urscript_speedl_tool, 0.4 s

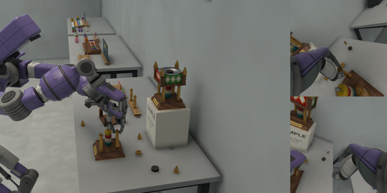R -102 548 1085, 2 100 1, 99 -2 -15, 26, tips 15 19 125, 15 76 126, 6 44 75, -10 41 65. L -110 704 1222, 5 100 1, -99 4 15, 6, tips 17 -32 124, 17 -60 126, 6 -45 62, -10 -43 56. Base. Camera 833, 1 40 92, 100 -2 0

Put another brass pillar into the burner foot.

speedl(in_tool([0.000, 0.000, 0.000, 0.00, 0.00, 0.00]), a=5) # right
rq_move(186) # right
set_thumb([0.000, 0.000, 0.000]) # right
set_index([0.000, 0.000, 0.000]) # right
set_middle([0.000, 0.000, 0.000]) # right
set_ring([0.000, 0.000, 0.000]) # right
speedl(in_tool([0.001, 0.003, 0.025, 0.00, 0.00, 0.00]), a=5) # left
rq_move(255) # left
set_thumb([-0.003, -0.002, 0.002]) # left
set_index([0.000, 0.000, 0.000]) # left
set_middle([0.000, 0.000, 0.000]) # left
set_ring([0.000, 0.000, 0.000]) # left
set_base([0.000, 0.000, 0.000])
